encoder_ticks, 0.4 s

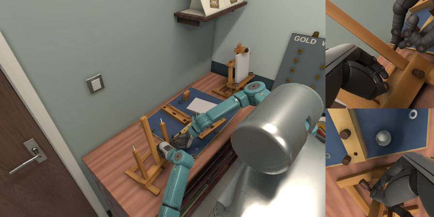R joints 87 48 -106 110 58 -34 -136, 535 -117 888, 75 60 -28, -34 -2 -94, 0, tips 15 40 124, 16 54 125, 7 43 70. L joints 41 5 -61 97 -18 -75 50, 532 -37 867, 39 3 -92, -90 23 -37, 4, tips 15 -39 122, 23 -58 125, 6 -58 125. Torso joints 298. Base. Camera 67 376 1696, 56 -53 -64, -72 -69 -6
3034,2593,839,3294,2702,1660,504,0,15,40,124,16,54,125,7,43,70,2512,2101,1351,3147,1849,1197,2622,4,15,-39,122,23,-58,125,6,-58,125,298,0,0,2048

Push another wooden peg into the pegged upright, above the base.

3035,2593,840,3295,2704,1659,505,0,16,48,122,18,44,123,6,44,72,2504,2104,1346,3136,1850,1202,2626,34,18,-10,127,23,-58,125,6,-58,125,297,0,0,2048
